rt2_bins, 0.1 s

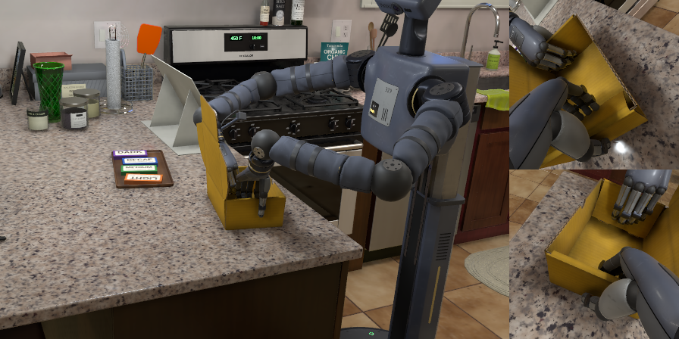R 508 -98 24, -34 -3 -94, 5 100 -5, 5, tips 18 37 123, 21 56 124, 4 57 124, -12 57 121, -29 56 110. L 514 109 47, 1 11 -99, 5 99 11, 43, tips 15 -16 124, 21 -73 125, 4 -75 125, -12 -72 122, -28 -74 109. Base. Camera 1048 1561 735, -31 -88 -35, -95 32 6

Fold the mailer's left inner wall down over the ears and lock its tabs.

0 128 128 128 128 128 128 255 128 128 128 128 128 128 128 128 128 128 128 128 128 128 128 128 129 127 126 128 128 234 129 120 124 128 133 127 128 130 127 128 128 128 128 128 128 128 128 128
